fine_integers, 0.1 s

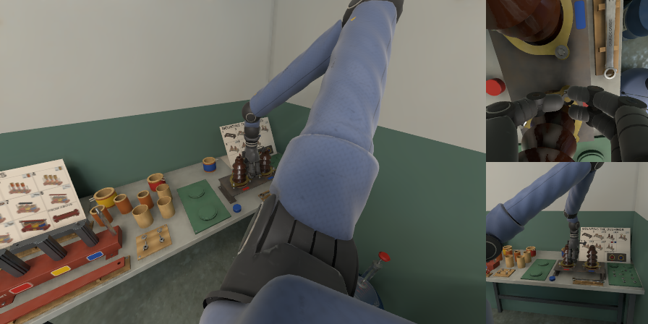R 324 -782 98, 1 0 -100, -69 72 0, 5, tips 0 -17 159, 15 9 160, -15 13 161. Base. Head -68 32. Camera 86 -92 641, 32 -78 -53, -93 -38 0
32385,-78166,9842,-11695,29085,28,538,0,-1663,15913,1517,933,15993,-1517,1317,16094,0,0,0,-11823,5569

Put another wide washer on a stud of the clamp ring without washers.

32376,-78302,9282,-11688,29090,12,0,0,-1273,15712,1517,935,16010,-1517,717,15795,1,5,-1,-11795,5575
